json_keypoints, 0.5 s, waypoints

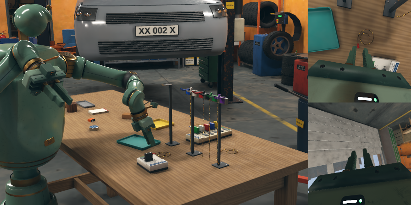R 513 -334 356, 80 -16 -57, 21 98 1, 20. L 509 211 59, 23 25 -94, 81 -59 4, 20. Base. Camera 1199 -1178 595, -42 88 -23, 90 43 -2
{"right": {"points": [416.9, -314.6, 424.7, 509.2, -354.1, 356.0, 517.6, -314.5, 356.4]}, "left": {"points": [481.3, 181.4, 171.6, 525.2, 199.0, 59.5, 492.6, 222.9, 57.7]}, "base": [0.0, 0.0, 0.000]}

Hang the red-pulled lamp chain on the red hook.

{"right": {"points": [417.0, -314.6, 424.6, 509.3, -354.1, 355.9, 517.7, -314.5, 356.4]}, "left": {"points": [480.2, 193.3, 122.3, 526.3, 207.8, 10.7, 495.9, 234.5, 8.9]}}
